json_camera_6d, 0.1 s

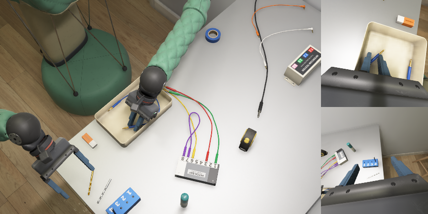R -233 207 1091, 61 72 34, -63 70 -35, 92. L -96 65 1394, -35 75 57, -74 -59 33, 20. Camera 1289, -3 -46 -89
{"right": {"position": [-0.233, 0.207, 1.091], "rotation": [0.483, -0.003, -0.875, -0.626, 0.698, -0.348], "gripper": 0.092}, "left": {"position": [-0.096, 0.065, 1.394], "rotation": [-0.580, 0.306, -0.755, -0.737, -0.592, 0.327], "gripper": 0.020}}

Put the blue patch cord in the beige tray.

{"right": {"position": [-0.233, 0.206, 1.091], "rotation": [0.483, -0.003, -0.876, -0.626, 0.697, -0.348], "gripper": 0.092}, "left": {"position": [-0.096, 0.060, 1.385], "rotation": [-0.581, 0.306, -0.754, -0.737, -0.591, 0.328], "gripper": 0.020}}
